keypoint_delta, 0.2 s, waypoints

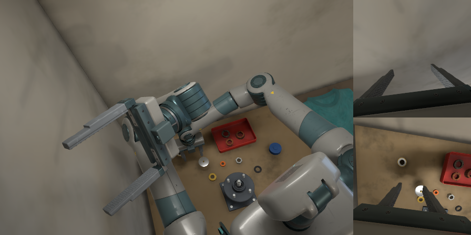R -129 1273 574, 1 100 -1, 97 -1 26, 72. L -212 433 169, -62 -30 -73, 25 80 -55, 128. Camera 1379, -14 84 53, 99 16 0

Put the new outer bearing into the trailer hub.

R452530538497499503497501504 L501500500500500500500500500
